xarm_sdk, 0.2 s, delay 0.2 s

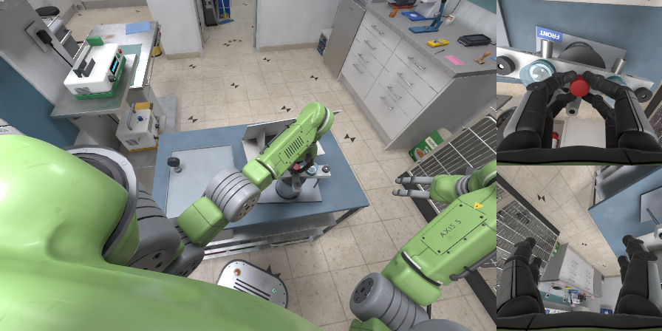R 494 -351 342, 41 -15 -90, 3 99 -15, 126, tips 18 -74 147, 18 74 147, -18 74 147, -18 -74 147. L 532 11 205, 0 0 -100, 60 -80 0, 7, tips 19 12 146, 18 -11 146, -18 -10 146, -18 12 145. Base. Head 23 57. Camera 98 26 830, 50 21 -84, 39 -92 0
right.set_servo_cartesian([493.7, -351.1, 342.0, -170.4, 24.1, -177.9])
right.set_gripper_position(850)
right.move_thumb(18.4, -73.9, 146.7)
right.move_index(18.4, 73.7, 146.7)
right.move_middle(-18.4, 73.7, 146.7)
right.move_ring(-18.4, -73.7, 146.7)
left.set_servo_cartesian([532.0, 11.4, 205.0, 180.0, -0.2, 36.9])
left.set_gripper_position(46)
left.move_thumb(18.6, 11.8, 145.6)
left.move_index(18.4, -11.1, 145.6)
left.move_middle(-18.4, -10.1, 145.9)
left.move_ring(-18.4, 11.6, 145.4)
base.move(0.0, 0.0, 0.0)
head.move(23.2, 57.2)

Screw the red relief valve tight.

right.set_servo_cartesian([493.6, -351.3, 342.0, -170.4, 24.1, -177.9])
right.move_thumb(18.4, -73.8, 146.7)
right.move_ring(-18.4, -73.6, 146.7)
left.set_servo_cartesian([532.2, 11.2, 206.1, 180.0, 0.2, -12.4])
left.set_gripper_position(0)
left.move_thumb(18.8, 7.9, 144.8)
left.move_index(18.4, -5.0, 143.9)
left.move_middle(-18.4, -6.2, 144.4)
left.move_ring(-18.4, 6.9, 143.7)
